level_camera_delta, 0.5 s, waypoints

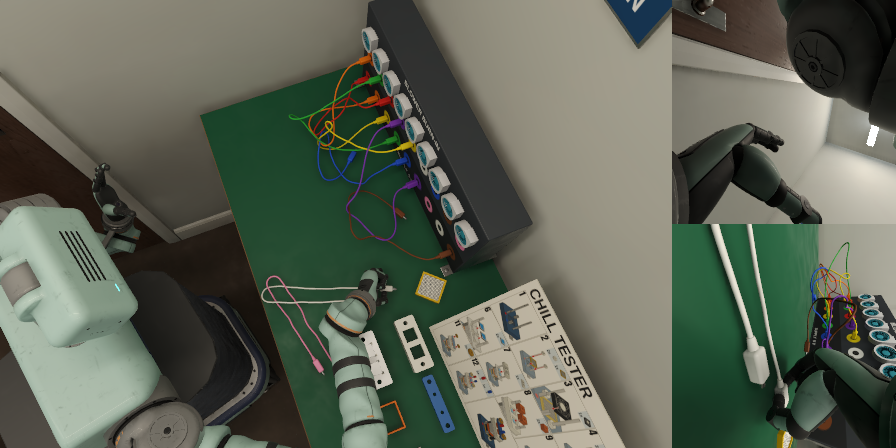R 114 1071 200, 64 77 0, 0 0 100, 3, tips 15 27 90, 15 48 92, 6 37 53. L -433 874 353, 68 -72 -13, 45 55 -70, 81, tips 13 10 103, 18 -89 104, 3 -90 105. Base. Camera 1875, 0 95 31, 100 0 0

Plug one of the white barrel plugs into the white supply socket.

R515449539500483501497t501510495i502490494m500500500 L500500500500500500500t500500500i500500500m500500500 B500500500
